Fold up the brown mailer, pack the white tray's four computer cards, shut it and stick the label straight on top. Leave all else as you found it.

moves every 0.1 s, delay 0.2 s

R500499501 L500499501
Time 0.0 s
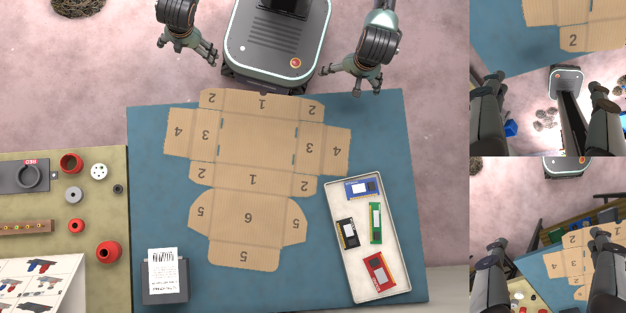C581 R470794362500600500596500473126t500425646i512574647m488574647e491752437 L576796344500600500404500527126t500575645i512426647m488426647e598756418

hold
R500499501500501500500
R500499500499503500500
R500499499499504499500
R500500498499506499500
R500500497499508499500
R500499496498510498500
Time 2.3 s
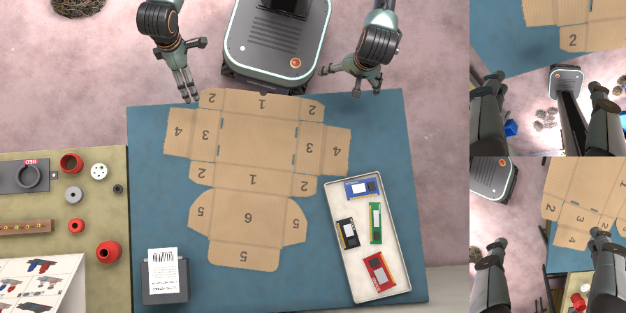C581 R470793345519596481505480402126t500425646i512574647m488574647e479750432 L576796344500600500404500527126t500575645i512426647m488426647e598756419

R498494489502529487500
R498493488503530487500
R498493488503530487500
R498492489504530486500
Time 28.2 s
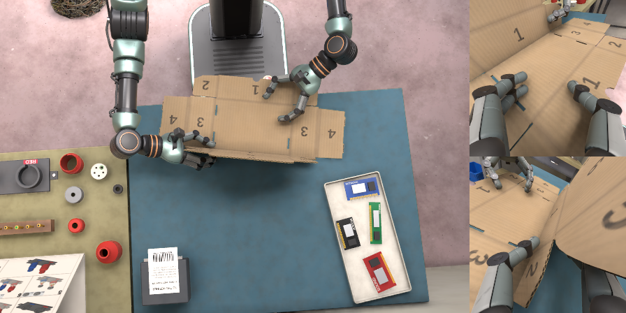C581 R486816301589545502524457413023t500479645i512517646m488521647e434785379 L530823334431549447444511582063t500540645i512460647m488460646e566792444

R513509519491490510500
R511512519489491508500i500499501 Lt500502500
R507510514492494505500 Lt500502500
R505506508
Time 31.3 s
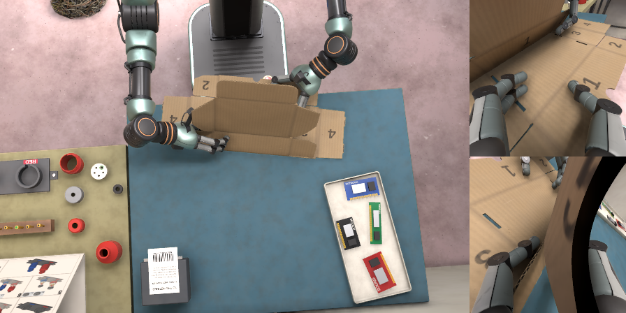C581 R491819310581558506544445429025t500479646i512520647m488521647e439789385 L530823333431549447444511582064t500541646i512460647m488459647e566792443

Lm500495501
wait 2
Rt500500499
R502503502 Lt500502500
R500500497507501499500
R497496491513504497500 Lm500496501
R492494485513507494500
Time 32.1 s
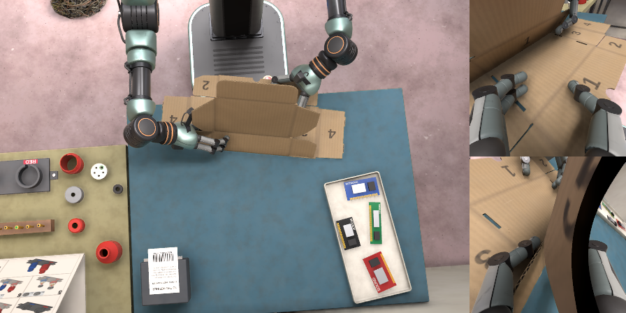C581 R491818309582556508542448426023t500479645i512519646m488521647e439788384 L530823333431549447444511582064t500541646i512460647m488459647e566792444

R488495482509509492500
R485497478505510494500
R486499476505509497500i500496499 Lm500495501
R492501477508509500500i500499500
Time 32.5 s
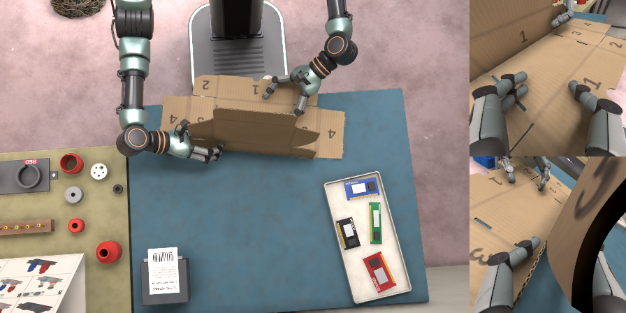C581 R486816301588548503528454416020t500479645i512512645m488521647e435785379 L530823333431549447444511582065t500542646i512460647m488460647e566792444

R496503481511508502500i500502500 Lt500502500
R498502488508505502500t500502500i500502500
R498501494503502502500t500503500i500503500 Lm500496500
Rt500504499i500504500
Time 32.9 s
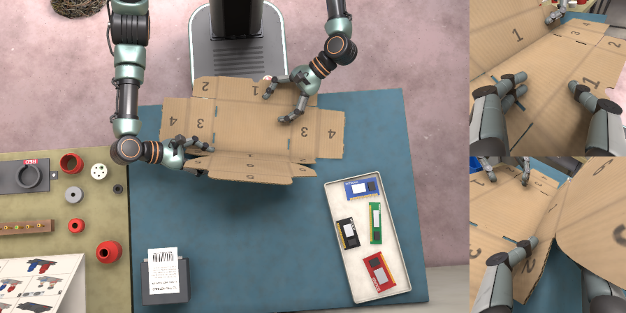C581 R485817295588548502521465409025t500476646i512514645m488521647e435782373 L530823333431548446444511582065t500542646i512460647m488459647e565792443

Rt500505499i500504501 Lt500501500m500497500
Rt500505499i500504501
Rt500506499i500503501 Lm500498500
R491496498501501501500t500506498 Lt500502500
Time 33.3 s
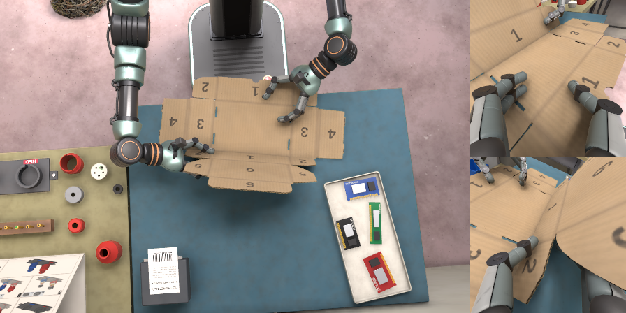C581 R485817295587549501521466408026t500477646i512519646m488521647e435782373 L530823333431548447444511582065t500541645i512460647m488458647e565792443

R479490496504503501500i500502500
R467483495504503501500t500506498 Lm500499500
R460478497
R458475500t500502499
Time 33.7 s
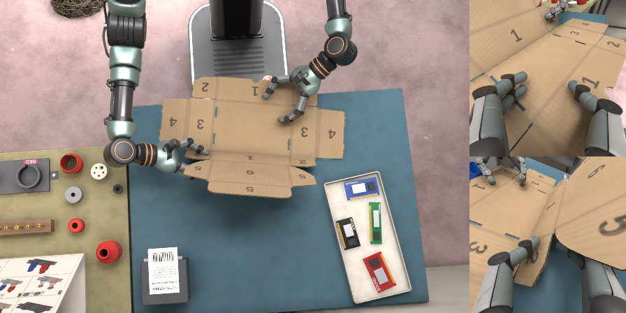C581 R475812293587549501518470406022t500482645i512522647m488521647e430780372 L530823333431548447444511582065t500541645i512460647m488459646e565792443

R457474501t500498500i500499500
R468480501t500497501i500499500 Lm500500501
R486491500t500497501
Rt500498501i500499500
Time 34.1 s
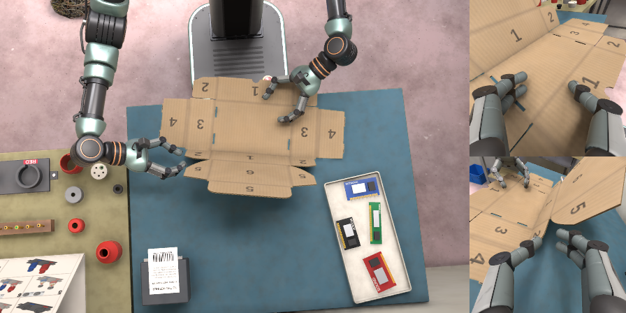C581 R461804293587550501518470406022t500481645i512521647m488521647e419776371 L530823333431549447444511582065t500541645i512460647m488458646e566792443

hold
R501499501 Lm500501500
Lt500501500
R500499504499501501500t500495500i500504500m500504500 L501506503t500496500i500505500m500505500
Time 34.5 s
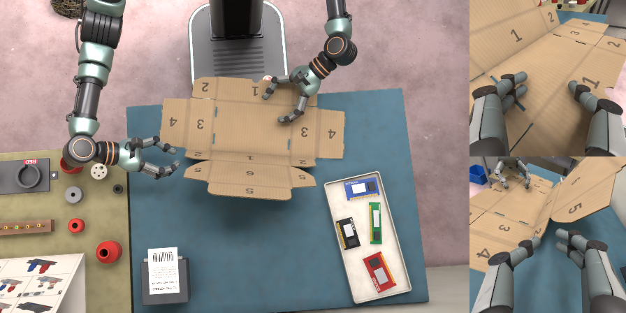C581 R460804293587549501518470406024t500480646i512520646m488521647e418776371 L530823333431548447444511582065t500542645i512460647m488459647e565792443

R500497517496502503500t500491500i500508500m500507500 L500498502503501500500t500488500i500512500m500512500
R499494531492503504500 L500490501504501500500i500512500
R499491542489504505500 L498484498506502500500t500488500i500512500m500512500
R499489548488505505500 L494484492510504501500t500490500i500505500m500512500
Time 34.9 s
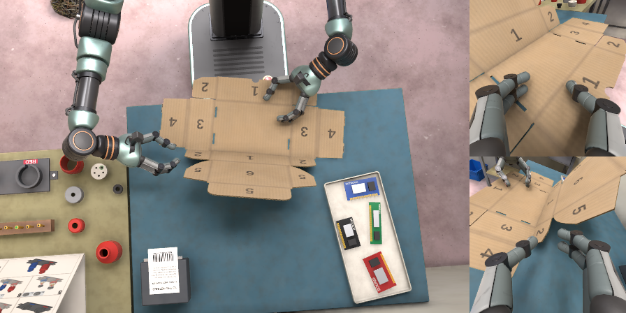C581 R460803298585553496517466408037t500472646i512526647m488526647e414779380 L530822333430550449445509583048t500533645i512469647m488466647e566793443

R500489551487504505500 L491488487514506502500t500495500i500505500m500505500
R503492553486504506500 L490492483517507502500t500496500i500504500m500505500
R510495552487503507500 L490494482517507502500t500492497i500507498m500506498
R518501551488502507500 L490495483517507503500t500499500i500502500m500502500
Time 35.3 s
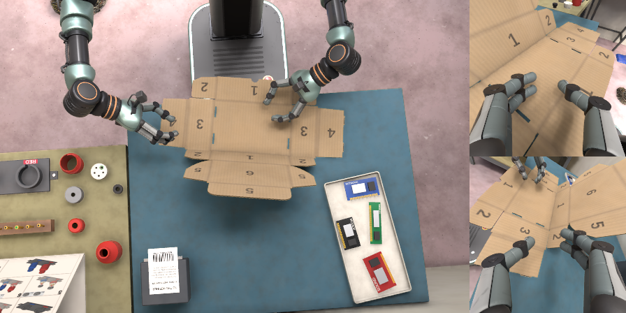C581 R459799321578558478514449415040t500471646i512528647m488527647e395776406 L526817327425557466452489587031t500524645i512477647m488476647e564795428

R525506548488501506500 L490494484517507503500t500495499i500504499m500505499
R531510546489500506500 L491494484517507502500t500503502i500499501m500500501
R532512541490499507500 L491495485516507502500t500502501
R531513537491499507500 L491495485515507502500
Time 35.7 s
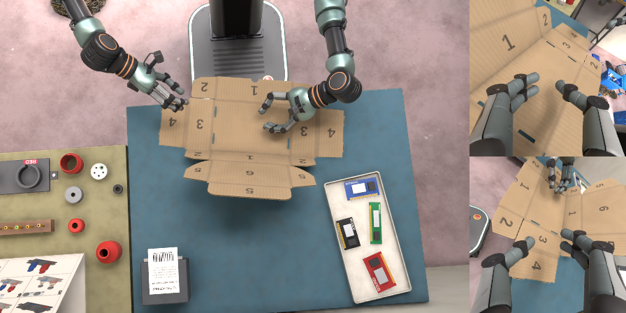C581 R470802340572561467519437425040t500471646i512528647m488527647e388770426 L522815321421560488462466586025t500521645i512479646m488479646e562793409

R528512533492499506500 L492496487514506502500
R525511531493499506500 L493500489512505501500
R523510529494499506500 L494505491510504501500
R521509526494500505500 L495509492508503501500
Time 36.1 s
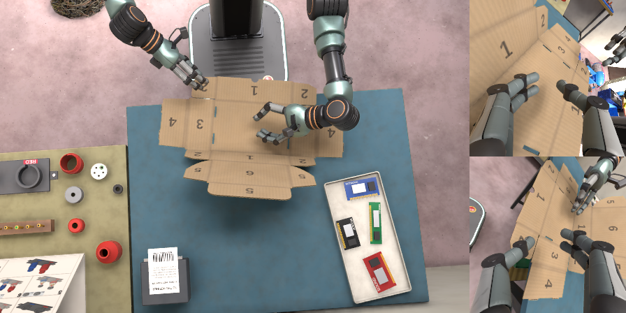C581 R479807351568562461525431432040t500471646i512528647m488527647e414780449 L518814316419558504469451582027t500523645i512479647m488478647e561788393

R515506518496500503500 L497507495505502501500
L500502499502501500500
hold
L499499500
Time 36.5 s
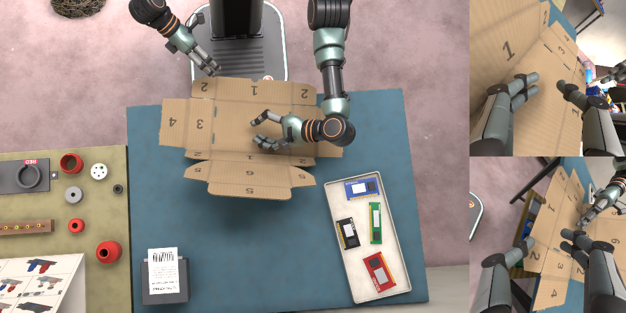C581 R485810358565563458528429436040t500471646i512528647m488527647e438779462 L517817314419557512473444578027t500523645i512479647m488478647e561785386

hold
hold
hold
R501500501
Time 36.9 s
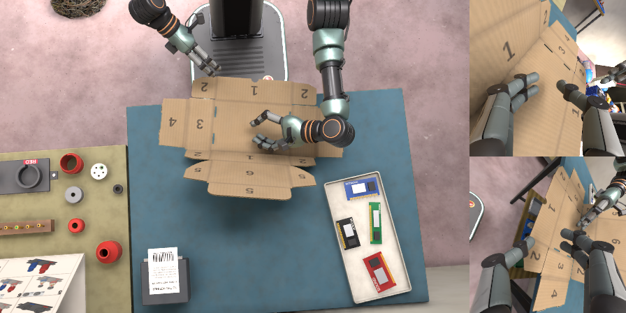C581 R485810358565563458528429436040t500471646i512528647m488527647e438779462 L517817314419557512472444578027t500523645i512479647m488478647e561785386

R501500501
hold
hold
R500511501 L500504503
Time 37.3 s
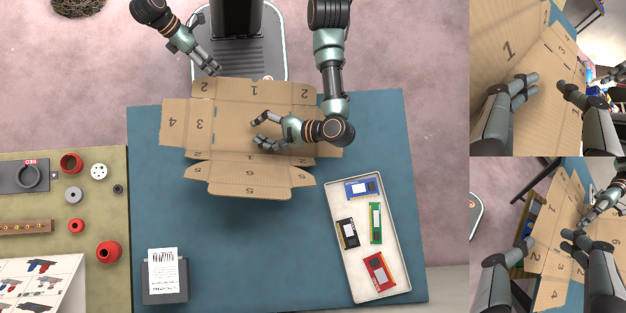C581 R485810358565563458528429436040t500471646i512528647m488527647e439779462 L517817314419557512472444578027t500523645i512479647m488478647e561785386

R500524501 L500509504
R499530501500499500500 L500511503
R499529499 L500510502
R501522494 L500507502m500498500
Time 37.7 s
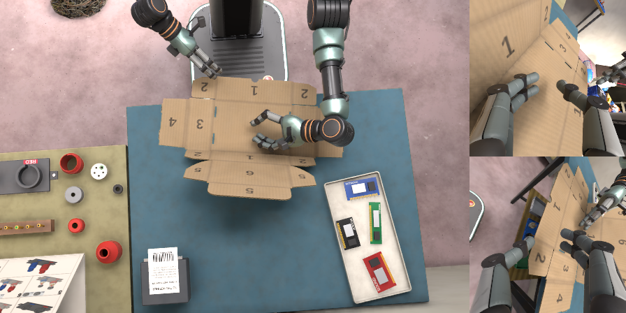C581 R485818358565563458528429436040t500471646i512528647m488527647e439779462 L517820315419557512472444578026t500523645i512479647m488480646e561785387

R504515489
R506506484 Lm500494501
R507500483 L500505503m500493502
R505490488 Lm500491502
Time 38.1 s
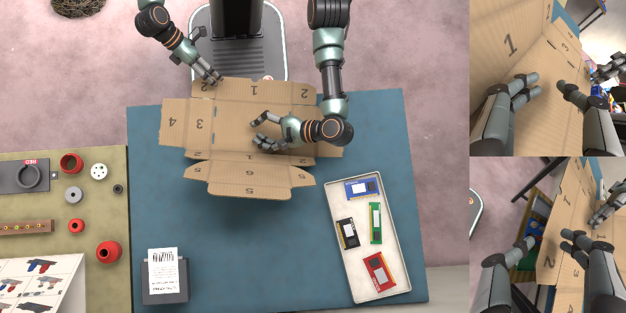C581 R486825354566563459529429436040t500471646i512528647m488527647e442782457 L517820314419557511472446579025t500523645i512479647m488483645e561785387

R504481495500499500500 Lm500490503
R508475494500498497500t500501500 Lm500489503
R514473488501498494500 Lm500488503
R514476484503503491500t500504499 Lm500487503
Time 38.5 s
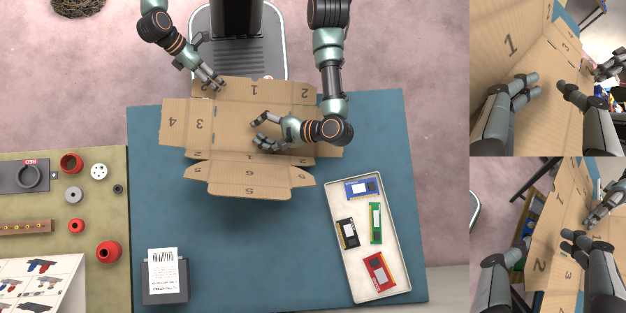C581 R489819351567563460529429436043t500468646i512528647m488527647e445785453 L517820314419558511472446579025t500523645i512479647m488483645e561785387

R510481482506509489500t500506499 Lm500486504
R507486482508513488500t500508499 Lm500484504
R505488482509513488500t500508499 Lm500482504
R506490480509513489500t500509499 Lm500481505
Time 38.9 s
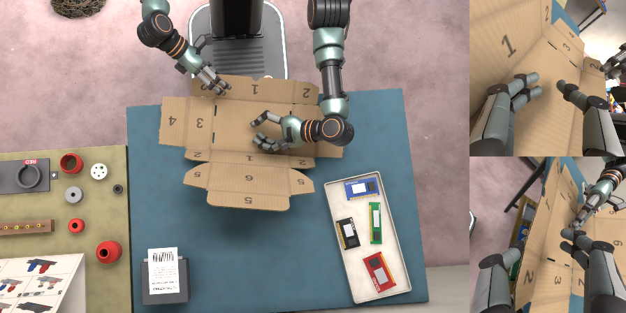C581 R493811344571556457510432427044t500466646i512528647m488527647e448788448 L517819314419557511472446579024t500523645i512479647m488484644e561785387

R506492476510512489500t500510499 Lm500480505
R507495470510510490500t500511498 Lm500479505
R507498465510507492500 Lm500479505
R506505462509502495500t500510498 Lm500479504
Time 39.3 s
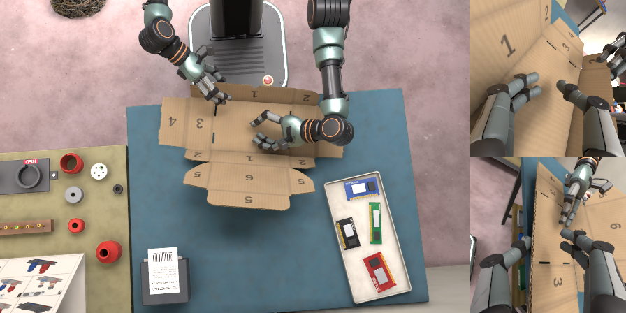C581 R495809337572553455492442419042t500469646i512528647m488527647e450790441 L517820314419557511472446579026t500523645i512479647m488481646e561785387

R505509465507497497500
R503508476504497499500
Lm500481503
Rt500504500
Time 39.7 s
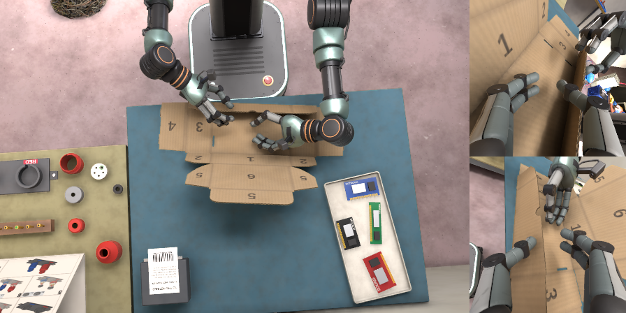C581 R497812324575554462491451413036t500474645i512528647m488527647e448794424 L517820314419557511472446579026t500523645i512479647m488479646e561785387

Rt500502500 Lm500480503
Rt500501500
R500500499500500500500t500501500 Lm500480503
Rt500499500
hold
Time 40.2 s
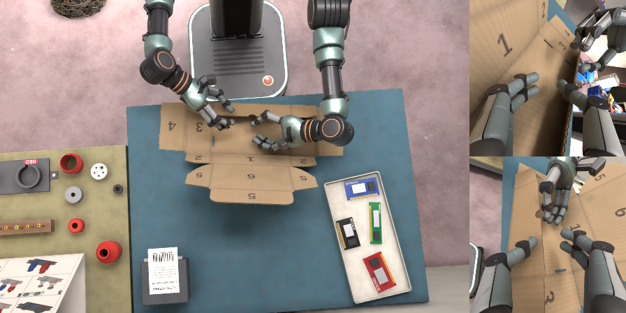C581 R497812324575554461491451413036t500475645i512528647m488527647e448794424 L517820314419557511473446579027t500523645i512479647m488479646e561785387

Rt500498500
Rt500498500 Lm500479503
Rt500497500
Rt500497501
Rt500497501
Rt500497501
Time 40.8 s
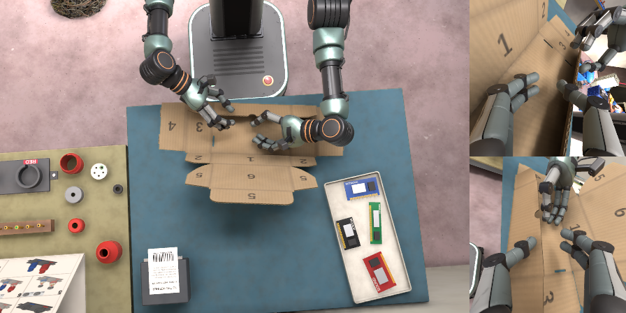C581 R497812324575554461491451413038t500473645i512528647m488527647e448794424 L517820314419557511473445579027t500523645i512479647m488479646e561785387

hold
Lm500478504
hold
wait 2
Lm500478503
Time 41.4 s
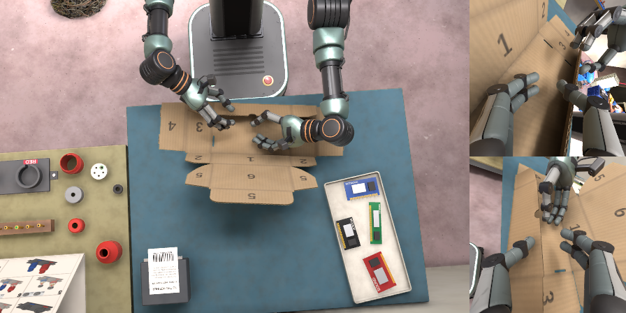C581 R497811324575554461491451413040t500471645i512528647m488527647e448794424 L517819314419557511473446579027t500523645i512479647m488478647e561785387

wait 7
R497498502507497500500t500490500i500508500m500509499
R493495505514495499500t500483500i500512500m500513500
R488495507518496500500t500483500 Lm500478503
R487498508518499501500t500488499m500506500
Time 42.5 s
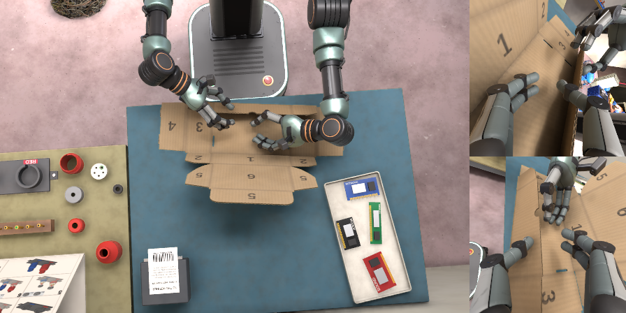C581 R496810325576557469493460409054t500462646i512534647m488534647e445795420 L517819314418557511473446579027t500523645i512479647m488478647e561785387

R491499506512500501500 Lm500477503
Rt500499499
Rt500503500
Rt500505500
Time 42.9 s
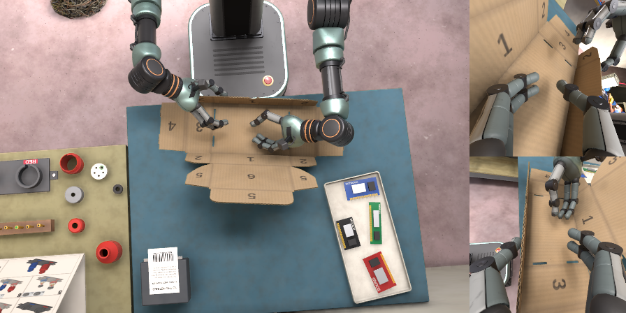C581 R492810327576562480495476403072t500450645i512540646m488540647e440794415 L517819314419557511473445579027t500523645i512479647m488479647e561785387

Rt500506501
Rt500507501
Rt500507500
R497496499501500500500t500507500
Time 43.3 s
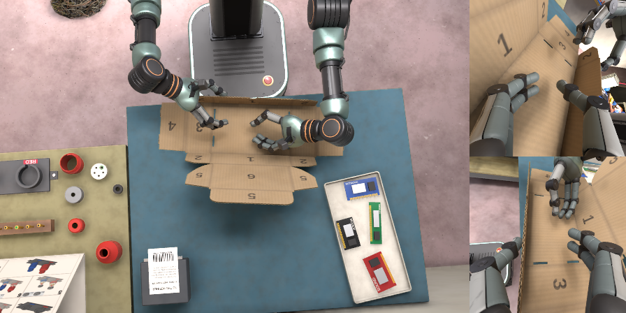C581 R492810327576562480495476403069t500454645i512540646m488540647e440794415 L517819314419557511473445579027t500523645i512479647m488479647e561785387

R488485497503499500500t500507500 Lm500476503
R476478494507499500500
R462482490511499500500t500505500
R451491488514499500500
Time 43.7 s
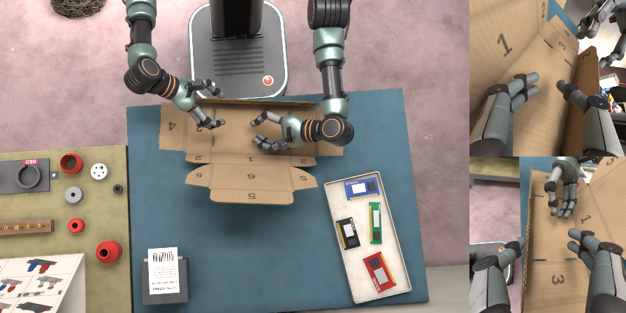C581 R486804326576563485496482402063t500460646i512540646m488540647e432793410 L517819314418557511473445579027t500523645i512479647m488478647e561785387

R449500487513499499500t500499500
R451509487510499499500t500497500
R457522486506499500500
R467527488
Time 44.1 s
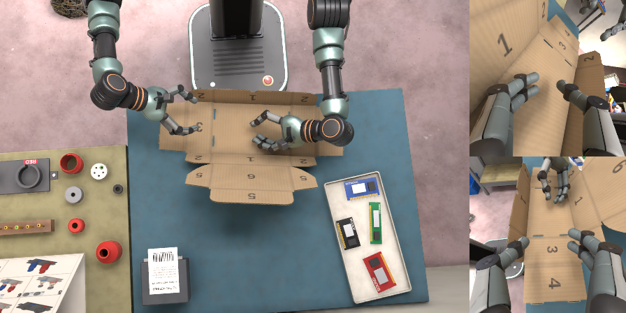C581 R465806321576564497497499400063t500460646i512540646m488540647e410785400 L517819314419557511472445579027t500523645i512479647m488479647e561785387

R482518493
R494507498
Lm500475503
hold
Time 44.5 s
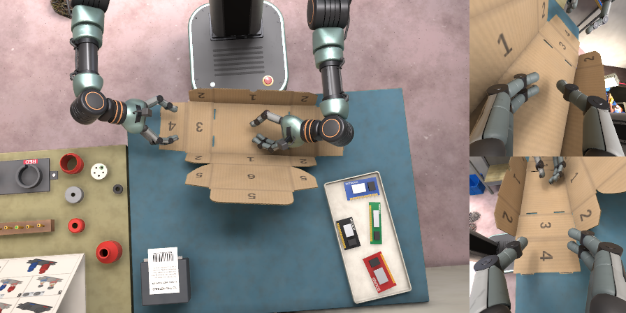C581 R458812318576564498498500400064t500459646i512540646m488540647e407783398 L517819314419557511472445579027t500523645i512479647m488479647e561785387

hold
hold
R501500499
hold
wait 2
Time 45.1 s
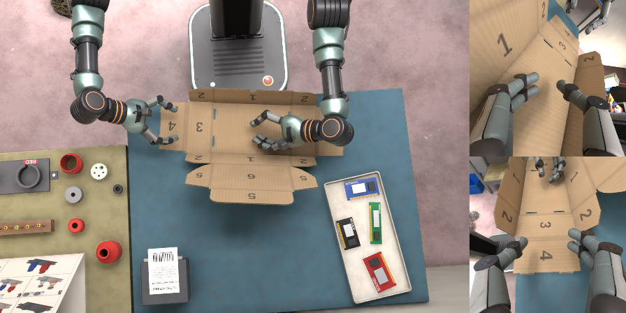C581 R458812318576565498497500400064t500459646i512540646m488540647e407783398 L517819314419557511472445579027t500523645i512479647m488478647e561785387

Rt500499500i500502500m500502500
Rt500486501i500514501m500514501
Rt500463496i500534497m500532497 Lm500475503
Rt500451487i500552487m500549488
Rt500455480i500548481m500546483
Rt500472483
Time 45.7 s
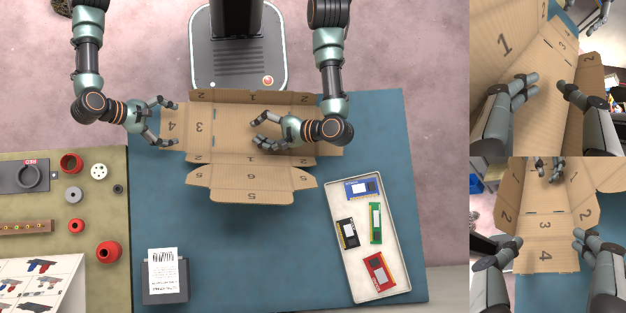C581 R458812318576565498497500400126t500426643i512571645m488569645e407783398 L517819314419557511472445579027t500523645i512479647m488478647e561785387

Rm500516490
Ri500505496 Lm500474503
Rt500494494m500504497
hold
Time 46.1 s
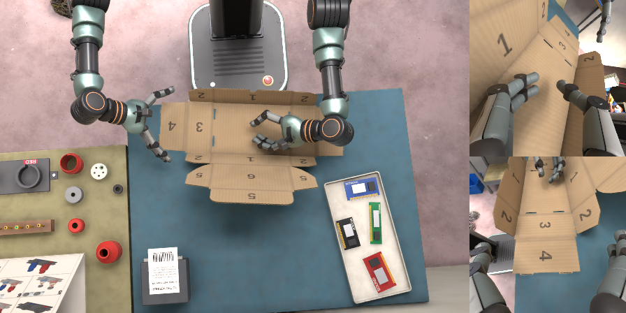C581 R458812318576565498497500400126t500400628i512600630m488601630e407783398 L517819314419557511472445579027t500523645i512479647m488478647e561785387

R503504500
R510518500
R517529499501500499500
R522530499
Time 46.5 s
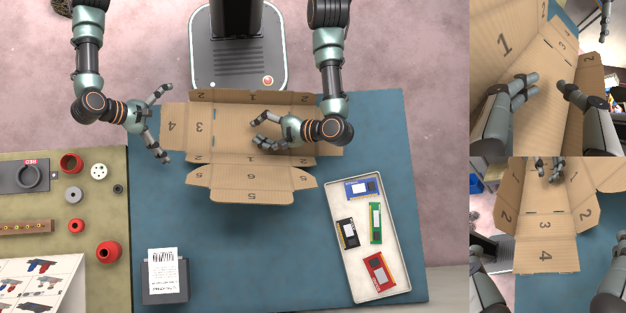C581 R460815318576565498497500400126t500398626i512601629m488602629e410784398 L517819314419557511472445579027t500523645i512479647m488478647e561785387

R524521499
R524511499
R521503499
R513499500
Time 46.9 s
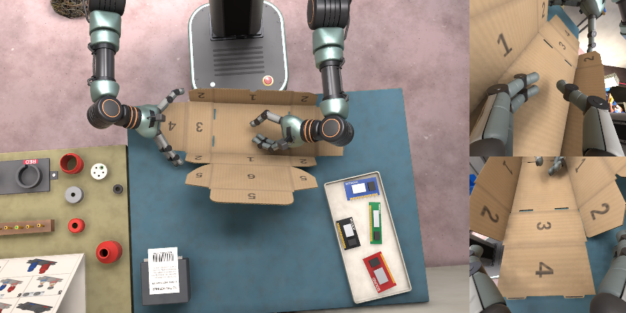C581 R468824317577564498498501400126t500398626i512601629m488602629e420789397 L517819314419557511472445579027t500523645i512479647m488478647e561785387

hold
hold
hold
R503499500t500506505m500493504
